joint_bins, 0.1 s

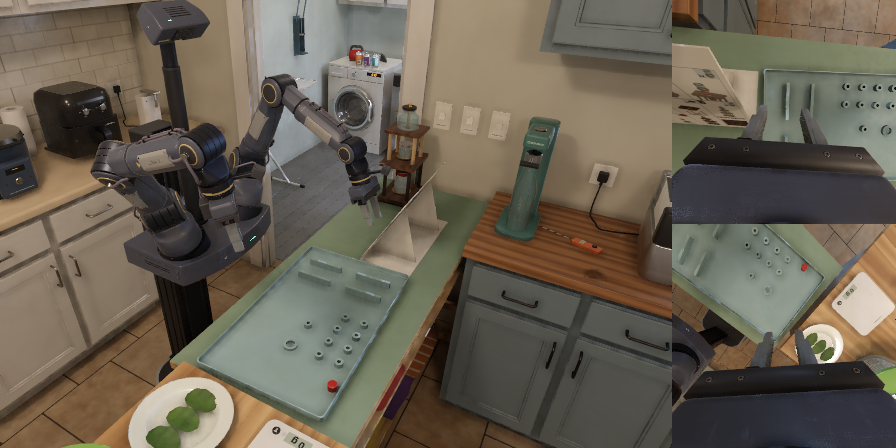R joints 37 28 54 50 -37 103 -45, 514 -380 1277, 14 14 -98, 70 -71 0, 31. L joints -34 38 -31 83 -6 45 11, 601 139 1099, 38 0 -93, 0 -100 0, 47. Torso joints 587. Base. Camera 1094 -1003 1817, -41 75 -51, 87 49 2

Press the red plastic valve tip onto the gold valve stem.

128 128 128 128 128 128 128 71 128 128 128 128 128 128 128 109 128 128 104 128
